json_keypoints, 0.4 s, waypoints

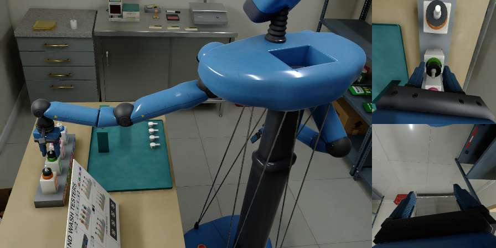R 211 -215 18, 52 0 -85, 0 100 0, 94. L 313 820 148, 0 -2 -100, 44 90 -2, 45. Base. Camera -945 868 1160, 72 -39 -58, -43 -90 7
{"right": {"points": [148.4, -214.6, 120.1, 210.9, -272.0, 17.9, 211.0, -158.0, 17.6]}, "left": {"points": [313.3, 822.1, 267.5, 327.4, 849.5, 147.0, 298.5, 790.9, 148.0]}, "base": [0.0, 0.0, 0.000]}

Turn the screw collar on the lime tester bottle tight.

{"right": {"points": [148.4, -214.8, 120.1, 210.8, -272.1, 17.8, 211.0, -158.1, 17.6]}, "left": {"points": [313.0, 820.7, 267.8, 300.0, 849.6, 147.5, 325.1, 789.2, 148.1]}, "base": [0.0, 0.0, -0.001]}
